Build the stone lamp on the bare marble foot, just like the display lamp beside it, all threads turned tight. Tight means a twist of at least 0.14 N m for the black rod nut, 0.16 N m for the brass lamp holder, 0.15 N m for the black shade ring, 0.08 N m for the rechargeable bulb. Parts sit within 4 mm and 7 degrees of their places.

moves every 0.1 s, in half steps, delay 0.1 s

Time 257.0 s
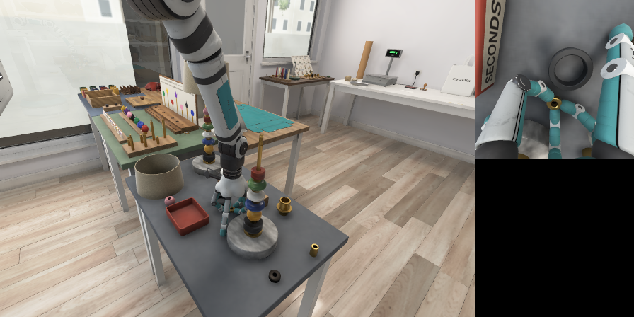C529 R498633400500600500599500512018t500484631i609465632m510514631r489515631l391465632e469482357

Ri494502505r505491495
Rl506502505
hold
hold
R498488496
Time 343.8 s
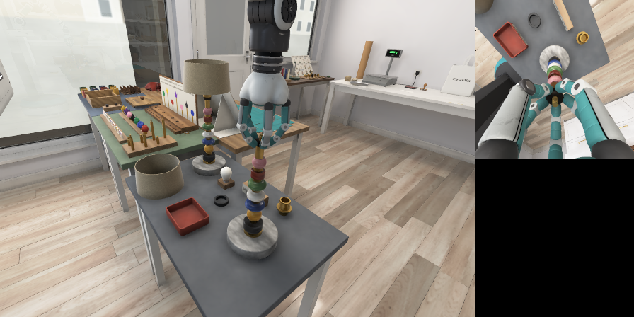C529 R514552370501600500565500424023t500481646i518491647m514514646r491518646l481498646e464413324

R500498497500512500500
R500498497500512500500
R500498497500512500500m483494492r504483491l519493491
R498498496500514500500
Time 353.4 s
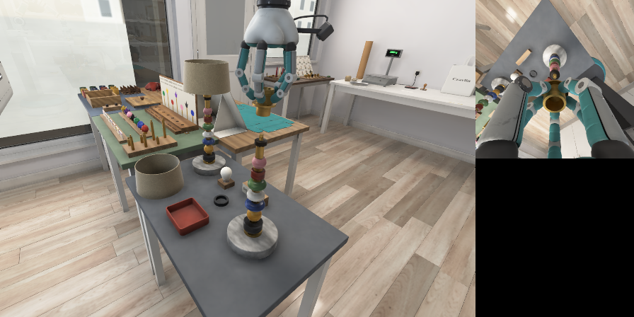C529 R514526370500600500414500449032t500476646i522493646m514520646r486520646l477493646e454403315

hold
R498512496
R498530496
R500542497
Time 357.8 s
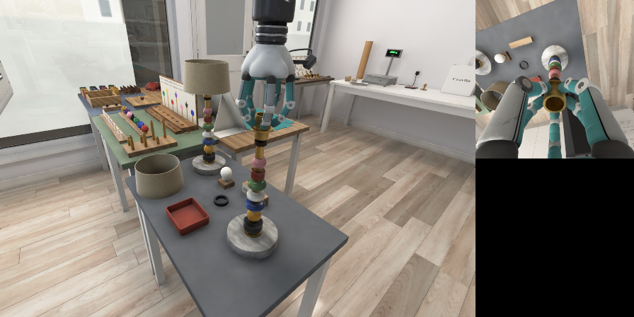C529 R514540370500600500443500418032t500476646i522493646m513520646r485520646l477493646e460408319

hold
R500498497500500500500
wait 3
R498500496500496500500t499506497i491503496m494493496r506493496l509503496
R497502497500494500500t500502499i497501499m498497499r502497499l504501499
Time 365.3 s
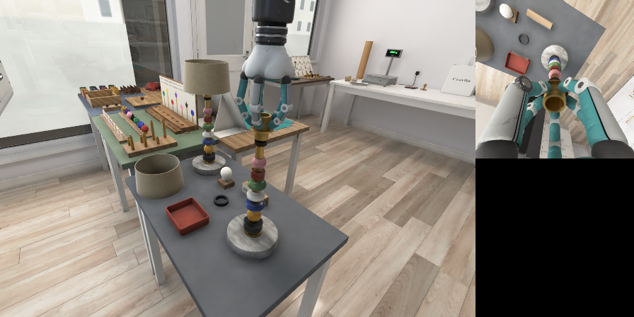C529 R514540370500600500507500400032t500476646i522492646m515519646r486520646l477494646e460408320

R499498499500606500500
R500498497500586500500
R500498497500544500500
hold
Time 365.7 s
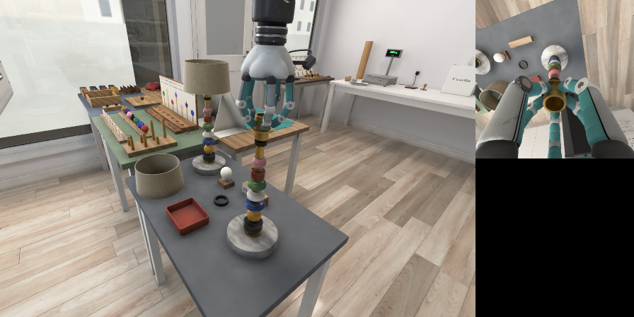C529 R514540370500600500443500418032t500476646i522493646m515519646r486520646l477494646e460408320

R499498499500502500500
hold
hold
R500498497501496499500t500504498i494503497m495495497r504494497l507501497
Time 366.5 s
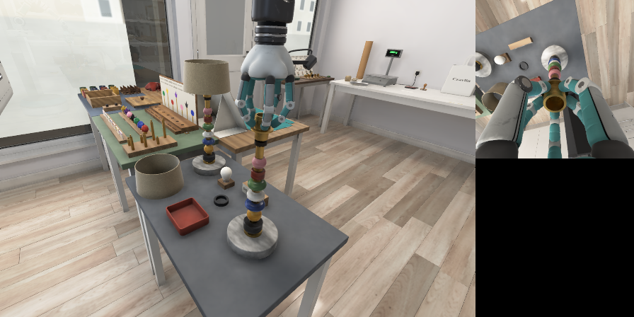C529 R514540370500600500444500417035t500475646i524493647m516520647r485521647l476493647e460408320

R498498496500468500500t500499500
R498498496500438500500t500497500i503498500m502502500r498502500l497499500
R500498497500410500500m502502499r498503499
R500498497500398500500t500499500r499502500
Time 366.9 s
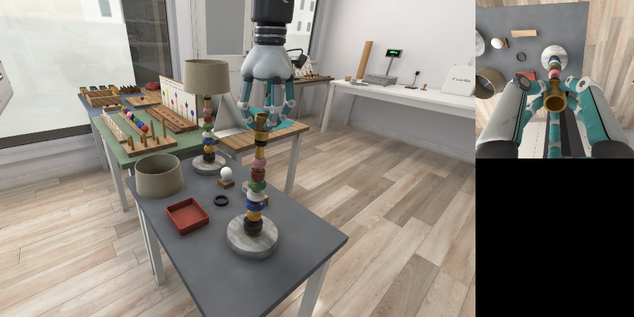C529 R514540370500600500477500403039t500473646i526491647m517522647r484522646l474493647e459408320

R500498497501394501500t500499500i502500500m501502500r499501500l498499500
R498498496501394501500l499499500
R498498496500394500500t500499501l499499500
R500498497500394500500m500501500
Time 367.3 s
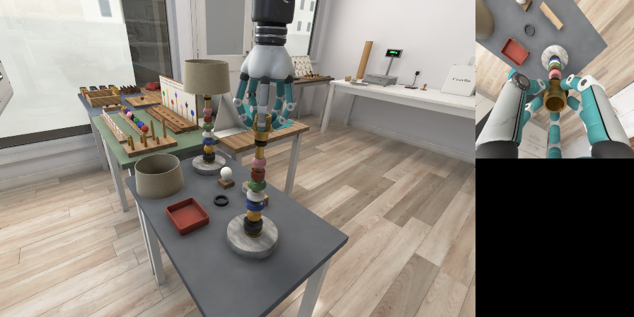C529 R514540370500600500553500415042t500471646i528491647m518524646r483524646l472492647e460408320

R500498497500394500500t500499500l500499500
R501498496500394500500
R500498497500394500500
R500498497500394500500
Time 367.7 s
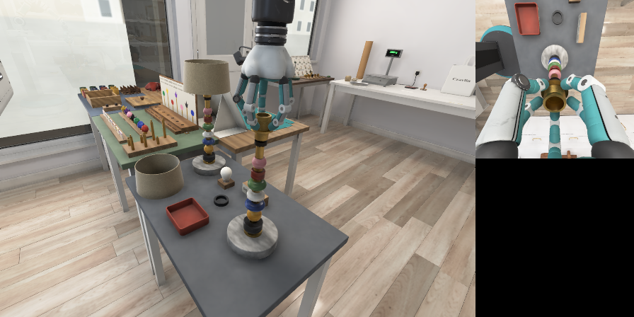C529 R514540370500600500599500489043t500470646i528491647m518524646r483524646l472491647e460408320

R500498497500394500500
R500498497500396500500
R500498497500396500500
R500498497500394500500
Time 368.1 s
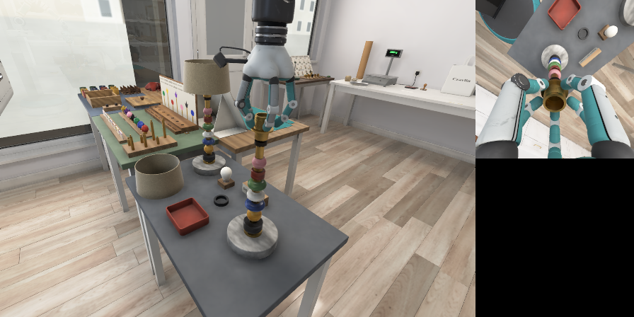C529 R514540370500600500577500563043t500470646i528491647m518524646r483524646l472491647e460408320

R500498497500394500500
R500498497500394500500
R498498496500394500500
R498498496500394500500
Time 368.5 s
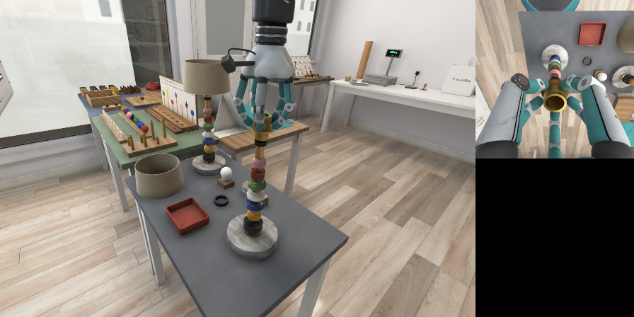C529 R514540370500600500518500598043t500470646i528491647m518524646r483524646l472491647e460408320

R500498497500394500500
R500498497500394500500
R500498497500394500500
R500496497500396500500
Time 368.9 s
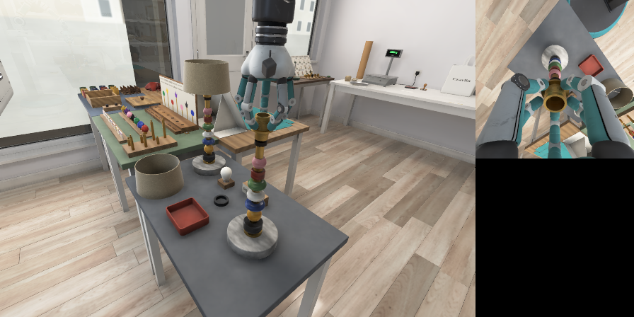C529 R514540370500600500434500575043t500470646i528491647m518524646r483524646l472491647e460408320

R500496497500396500500
R500498497500394500500
R500498497500394500500
R497498497500394500500
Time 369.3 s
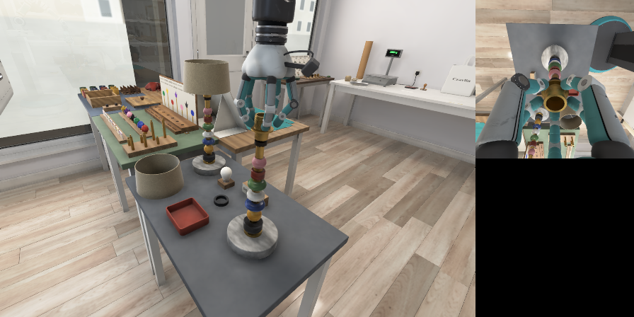C529 R514540370500600500400500506043t500470646i528491647m518524646r483524646l472491647e460408320

R497498497500394500500
R500498497500414500500
R500498497501456501500
hold
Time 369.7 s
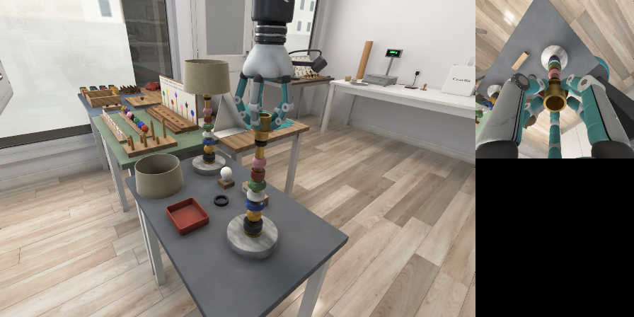C529 R514540370500600499413500450043t500470646i528491647m518524646r483524646l472491647e459408320

hold
R500498497501502499500t500501500i498501499m499499500r500499500l502501499
R500498497501506499500t500504500i494502499m497497500r502497500l505502499
R500498497500518500500l505501500
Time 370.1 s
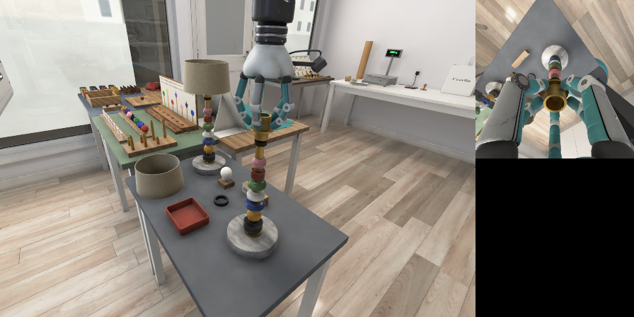C529 R514540370500600500414500450042t500471646i527491647m517524646r483523646l473491646e460408320

R500498497500534500500t500504500i496501500m497496500r503497500l504501500
R498498496500564500500t500504500i501500500m497496500r503497500l504501500
R498498496500592500500t500504500i501500500m501500500r501498500l500499500
R500500494500604500500t500500499i498501499m499499499l502500499
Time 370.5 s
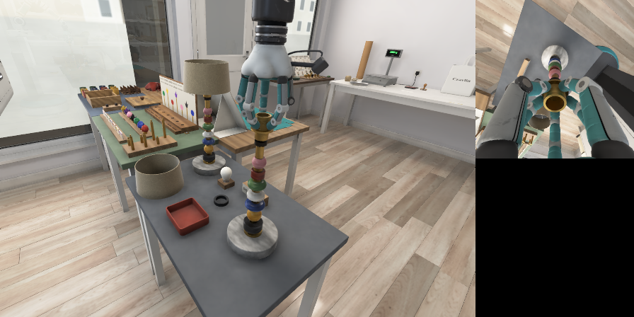C529 R514540370500600500401500484034t500475647i525492647m515521647r486521647l476492647e459408319

R500500494500606500500t500503498i492503497m496495497r502495497l506502497
R498498496500606500500t500506497i489504495m493491495r505491495l511504495
R500498497500606500500t500508497i488504495m492490495r507488494l513504494
R500498497500606500500i489504495m493491495
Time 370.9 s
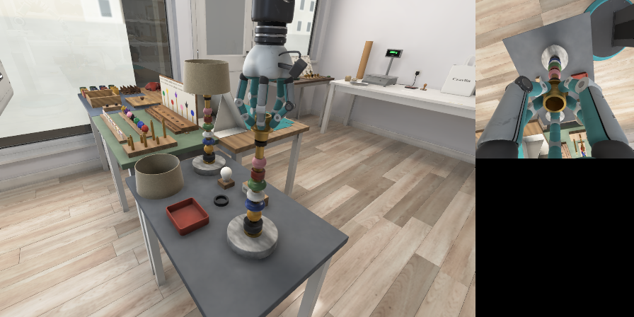C529 R514540370500600500420500560032t500476646i523492646m514519646r486521646l477493646e459408319

R498498496500606500500
R498498496500606500500l512504494
R498498496500606500500
R498498496500606500500
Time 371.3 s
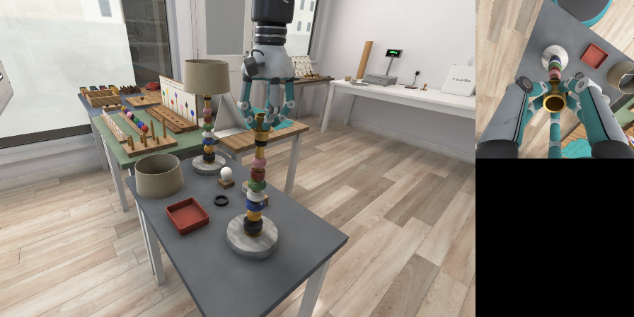C529 R514540370500600500497500600032t500477646i523492646m514519646r486520646l477493646e459408320

R498498496500606500500
R498498496500606500500
R498498496501606499500
R498498496501606499500
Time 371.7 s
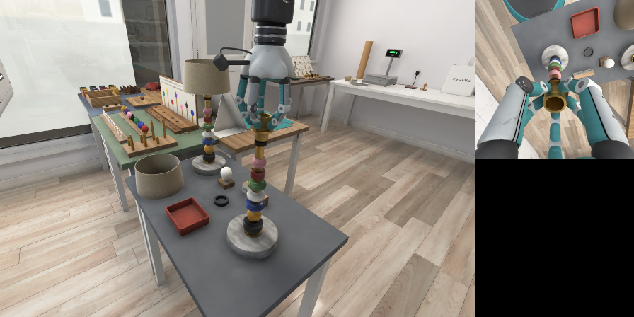C529 R514540370500600500562500579032t500477646i523492646m514519646r486521646l477493646e459408320

R498498496501606501500r505488494l512505495
R498498496501606501500
R498498496500606500500
R497498497500606500500
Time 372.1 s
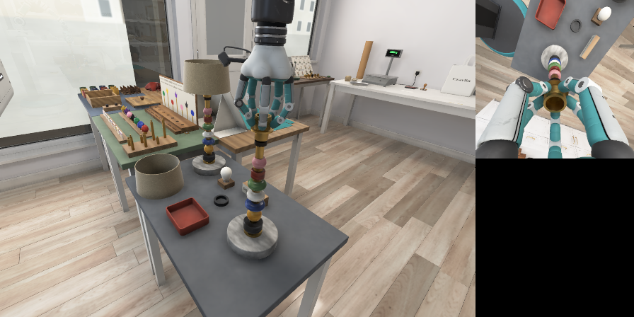C529 R514540370500600500599500510032t500477646i523492646m515519646r486520646l477493646e459408319

R500500497500606500500
R500500497500606500500
R500498497500606500500
R500500497500606500500
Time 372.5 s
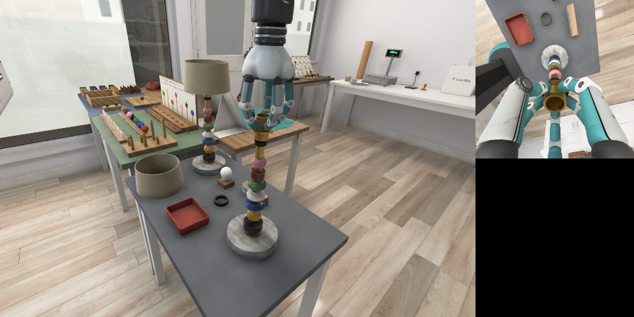C529 R514541370500600500570500429032t500477646i523492646m515519646r486520646l477493647e460408320

R500500497500606500500
R500500497500606500500
R500500497500606500500i489505495r504487494
R500500497501606499500
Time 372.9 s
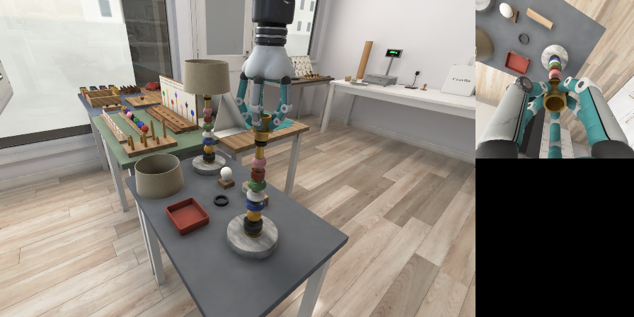C529 R514541370500600500508500400032t500477646i523492646m515519646r486520646l477493647e460408320

R500500497501606499500
R500500497500586500500
R500500497500544500500
R500500497500512500500
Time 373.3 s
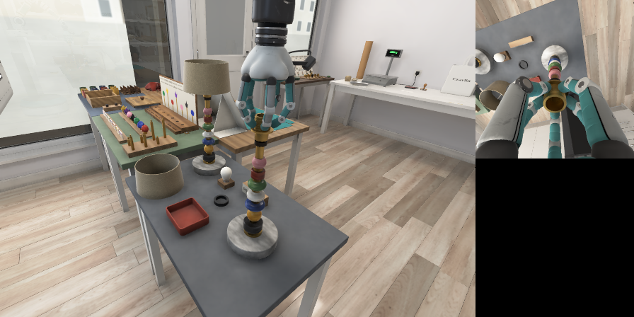C529 R514541370500600500443500417032t500477646i523492646m514519646r486520646l477493647e460408320

R500500497500502500500
hold
hold
R499500499500496500500t500504498i494502497m496495498r502493497l507503497
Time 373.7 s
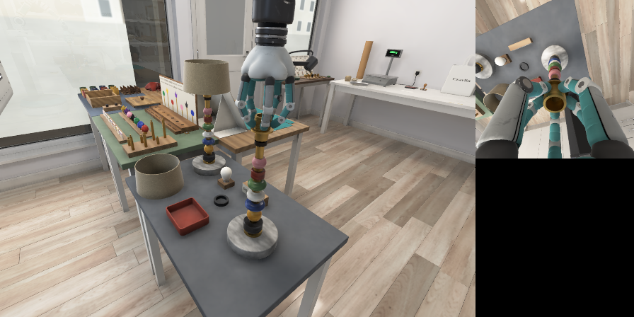C529 R514541370500600500441500419032t500477646i523492646m514519646r486520646l477493647e460408320

R499500499500494500500t500501500i499500500m500499500r500499500l501500500
R500500497500494500500t500499500i501500500m501500500r500501500l499500500
R498500496500492500500m501500500
R498500496500482500500t500499500i501500500m501501500r499500500l499500500
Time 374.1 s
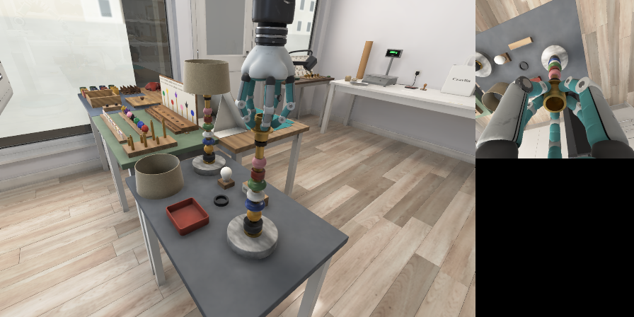C529 R514541370500600500444500417035t500475646i524492647m515521647r485521647l476492647e460408320

R499498499500466500500t500499500r499501500
R499498499500436500500t500496500i503499500m502503500r498503500l497499500
R500498497500410500500m502502499
R500498497500398500500l497499500
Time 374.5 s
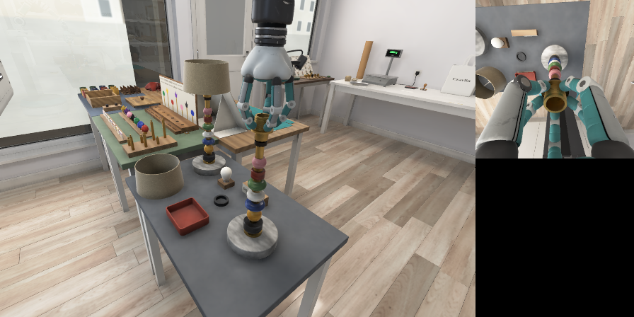C529 R514541371500600500477500403040t500473646i526492647m516523647r484523647l474491647e460408320

R498498496500394500500i502499500m501501500
R498498496501394501500t500499500
R500498497501394501500
R500498497500394500500r499500500
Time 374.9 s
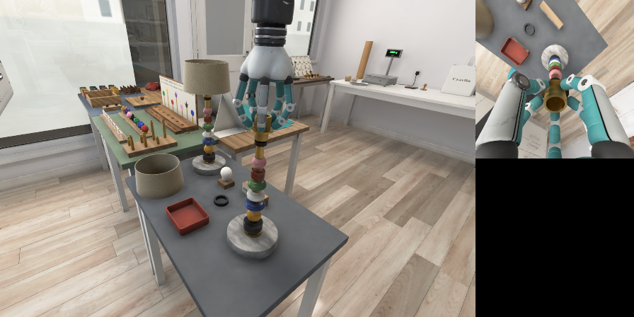C529 R514541370500600500553500415043t500471646i528491647m518524646r483524647l472491647e460408320

R500498497500394500500
R498498496500394500500
R498498496500396500500
R500496497500396500500
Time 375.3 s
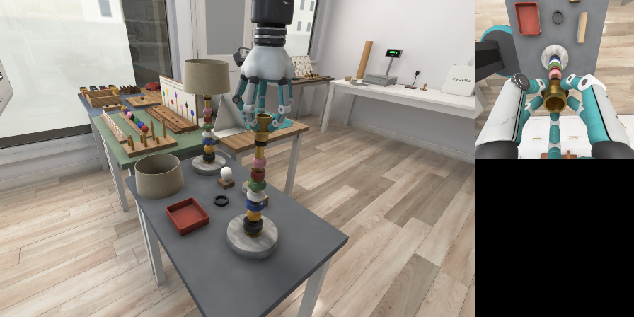C529 R514541370500600499598500479044t500470646i528491647m518524646r482524647l472491647e460408320

R500498497501394501500
R500498497501394501500
R500498497500394500500
R500498497500394500500
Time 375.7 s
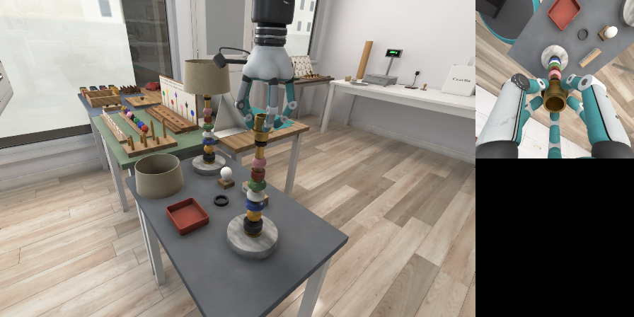C529 R514541370500600500583500555044t500470646i528491647m518524646r482524647l472491647e460408320

R500498497500394500500
R501498496500394500500
R500498497500394500500
R500498497500396500500
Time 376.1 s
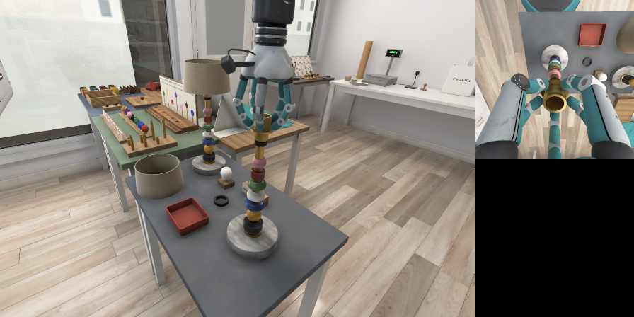C529 R514541370500600500518500598044t500470646i528491647m518524646r482524647l472491647e460408320

R500498497500396500500
R500498497500394500500
R498498496500394500500
R498498496500394500500
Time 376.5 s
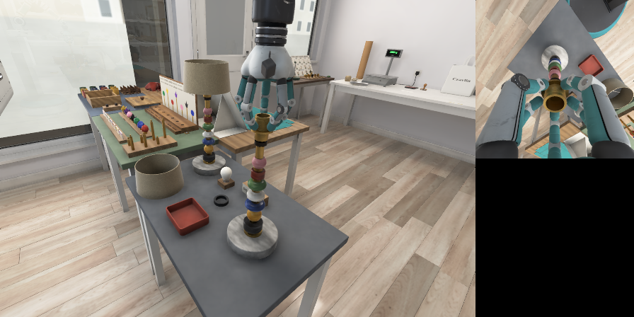C529 R514541370500600499442500582044t500470646i528491647m518524646r482524647l472491647e460408320

R500498497500394500500
R499498499501394501500
R499498499501394501500
R500498497501396499500
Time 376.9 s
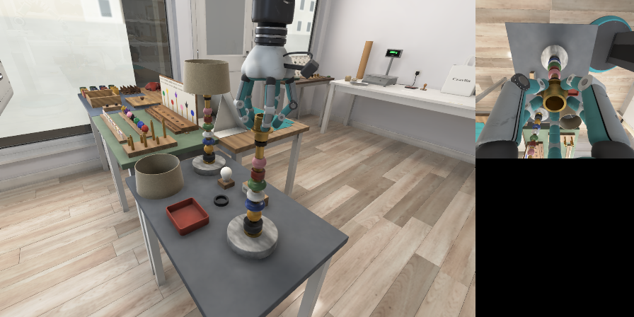C529 R514541370499600500401500516044t500470646i528491647m518524646r482524647l472491647e460408320

R500498497501396499500
R498496496500414500500
R498498496500456500500
R500498497500488500500
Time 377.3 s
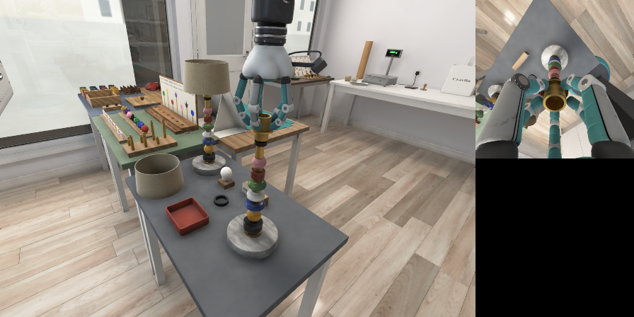C529 R514541370500600500414500450044t500470646i528491647m518524646r482524647l472491647e460408320

hold
hold
R500498497500502500500t500502500i497501500m498498500r502498500l504502499
R500498497500506500500t500504500i495502500m497497500r503496500l506502499
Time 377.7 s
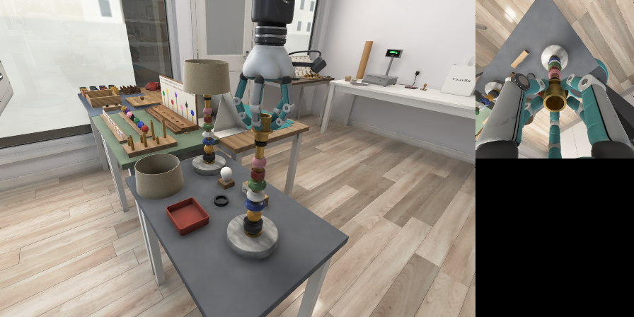C529 R514541370500600500414500449043t500470646i528491647m518524646r482524647l472491647e460408320

R500498497500518500500t500504500m497497500r503496500
R498498496500534500500t500504500i495502500m497496500r503496500l505501500
R498498496500564500500t500504500i499500500m497496500r503496500l499500500
R500498497501592499500t500500501m497496500r500499500
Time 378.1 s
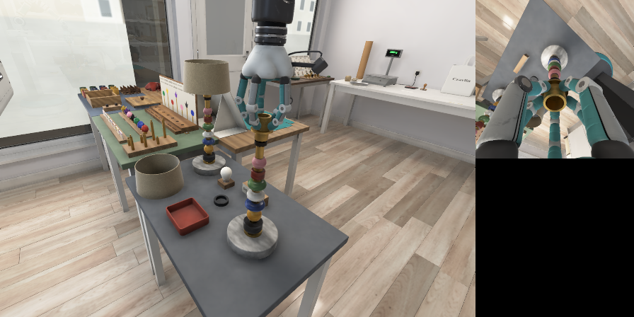C529 R514540370500600499405500467034t500475647i524492647m515520647r485521647l476492647e460408320

R500500497501604499500t500502499i495502498m498498499r502496498l505501498
R500500497500604500500t500506497i490504496m496494496r505492496l510503496
R500500497500606500500t500509495i487505493m493491493r508489493l514504494
R500500497500606500500m493490494r507489494
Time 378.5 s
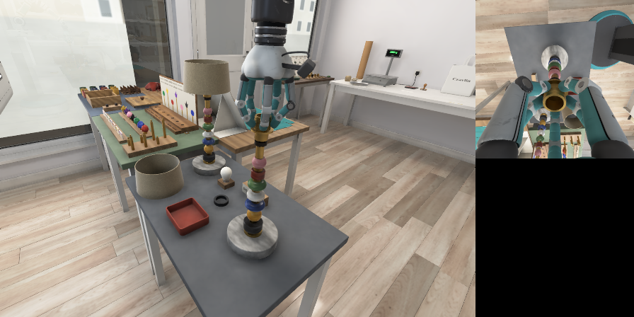C529 R514541370500600500409500542032t500475646i523492647m514519646r486520647l477493646e460408320

R500498497500606500500i487504494
R500498497500606500500m493491495r506489494
R500498497500606500500
R500498497500606500500
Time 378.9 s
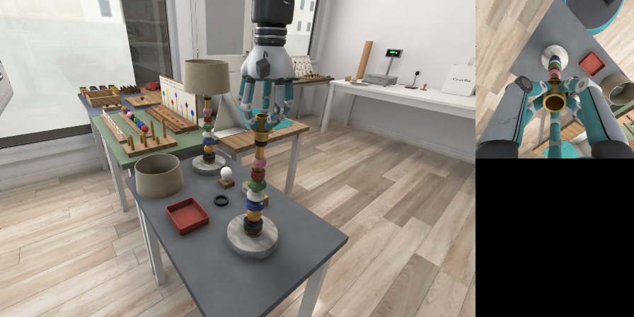C529 R514541370500600499477500597032t500476646i523492646m514519646r487520646l477493646e460408320

R500498497500606500500
R500498497501606499500
R500498497501606499500
R499498499500606500500
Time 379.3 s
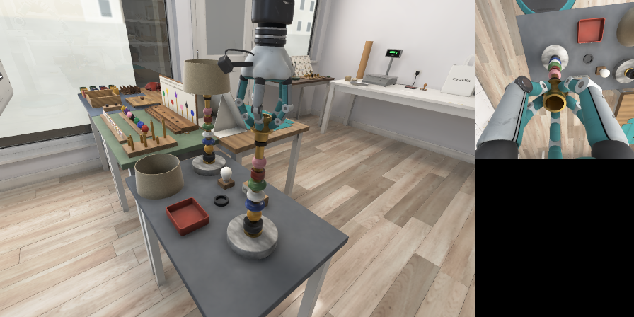C529 R514541370500600500545500589032t500476646i523492646m514519646r487520646l477493646e460408320

R500498497501606501500
R500498497501606501500
R500498497500606500500
R500500497500606500500
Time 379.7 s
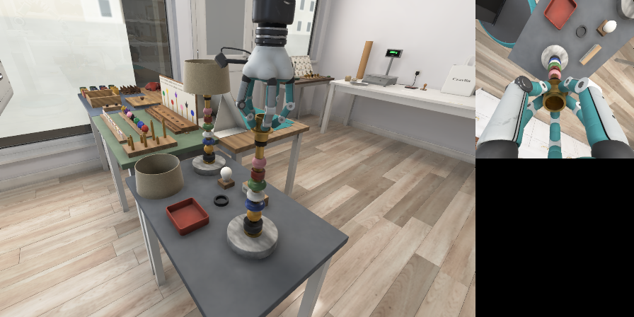C529 R514541370500600500595500530032t500476646i523492646m514519646r487520646l477493646e460408320

R499500499501606499500
R499498499501606499500
R500498497500606500500
R500500497500606500500
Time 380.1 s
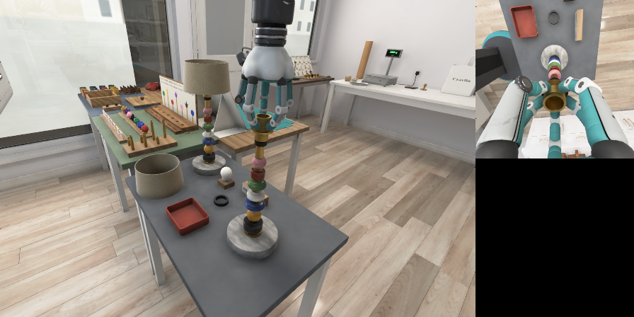C529 R514541370500600500588500453032t500476646i523492646m514519646r487520646l477493646e460408320

R500500497500606500500
R500500497500606500500
R500500497500606500500r505488494l512504494
R499500499501606499500
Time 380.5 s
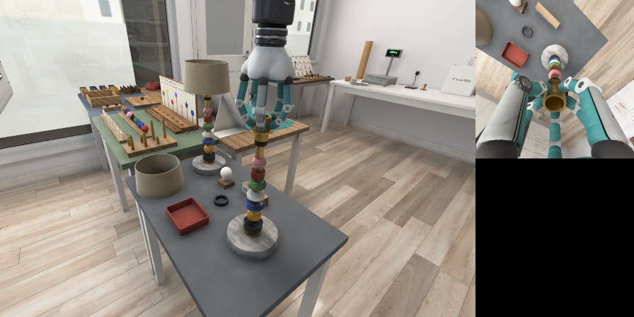C529 R514541370500600500518500402032t500476646i523493646m514519646r486520646l477493646e460408320

R499500499501606499500
R500500497500606500500
R500500497500586500500
R500500497500544500500
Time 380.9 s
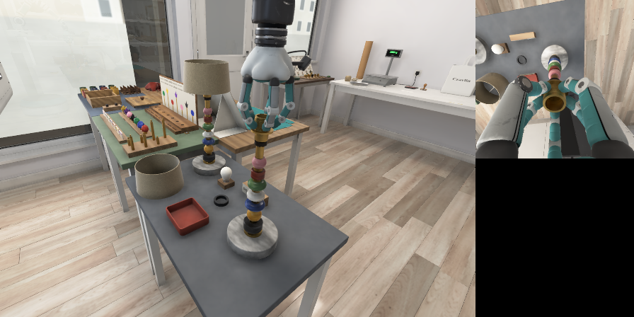C529 R514541370500600500452500412032t500476646i523493646m514519646r486520646l477493646e460408320

hold
hold
R500500497500496500500t500506498i490502496m494493496r505491496l510504496
R500500497500494500500t500502499i496501499m498497499r502496499l504501499
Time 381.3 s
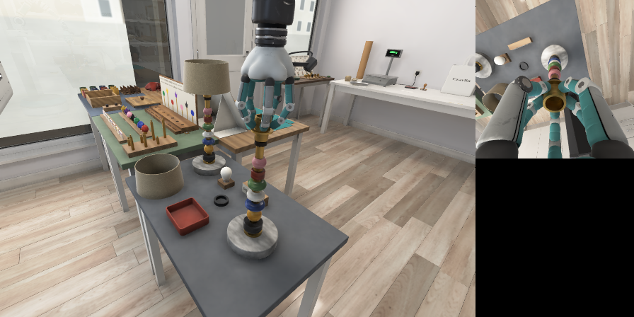C529 R514541370500600500442500418032t500476646i523493646m514519646r486520646l477493646e460408320

R500500497500494500500t500499500i501500500m501500500r500501500l499500500
R500500497500492500500m501500500
R500500497500482500500t500499500m501500500r500501500
R500500497501468499500i501499500m501500500l499500500
